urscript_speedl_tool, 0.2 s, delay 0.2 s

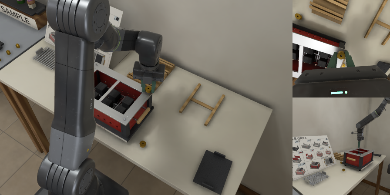R 24 828 708, 0 100 0, 99 0 -14, 25. Base. Camera 984, 1 78 63, 100 -2 0

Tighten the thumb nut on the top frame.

speedl(in_tool([0.000, 0.000, 0.000, 0.00, 0.00, -1.99]), a=5)
rq_move(162)
set_base([0.000, 0.000, 0.00])
